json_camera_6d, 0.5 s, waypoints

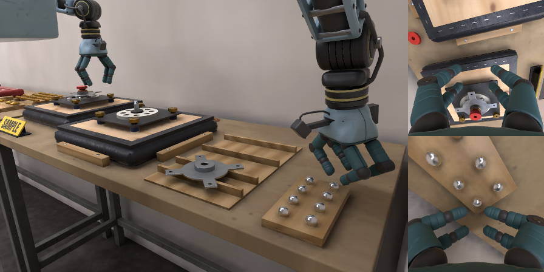R 241 75 495, 17 93 33, -23 -29 93, 23, tips 19 -20 109, 19 20 109, -19 19 109, -19 -19 109. L -361 -188 992, 3 95 30, -75 22 -62, 49, tips 18 33 131, 19 -33 131, -19 -33 131, -19 33 131. Base. Camera 255, -3 -95 -30
{"right": {"position": [0.241, 0.075, 0.495], "rotation": [-0.960, 0.229, -0.161, -0.225, -0.286, 0.931], "gripper": 0.023, "thumb": [0.019, -0.020, 0.109], "index": [0.019, 0.020, 0.109], "middle": [-0.019, 0.019, 0.109], "ring": [-0.019, -0.019, 0.109]}, "left": {"position": [-0.361, -0.188, 0.992], "rotation": [0.656, 0.207, -0.725, -0.754, 0.219, -0.620], "gripper": 0.049, "thumb": [0.018, 0.033, 0.131], "index": [0.019, -0.033, 0.131], "middle": [-0.019, -0.033, 0.131], "ring": [-0.019, 0.033, 0.131]}, "base": [0.000, 0.000, 0.000]}

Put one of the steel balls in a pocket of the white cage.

{"right": {"position": [0.240, 0.075, 0.497], "rotation": [-0.959, 0.232, -0.161, -0.225, -0.285, 0.932], "gripper": 0.023, "thumb": [0.019, -0.020, 0.110], "index": [0.019, 0.020, 0.109], "middle": [-0.019, 0.019, 0.110], "ring": [-0.019, -0.020, 0.110]}, "left": {"position": [-0.361, -0.188, 0.992], "rotation": [0.656, 0.207, -0.726, -0.754, 0.219, -0.620], "gripper": 0.049, "thumb": [0.018, 0.033, 0.131], "index": [0.019, -0.033, 0.131], "middle": [-0.019, -0.033, 0.132], "ring": [-0.019, 0.032, 0.132]}, "base": [0.000, 0.000, 0.000]}
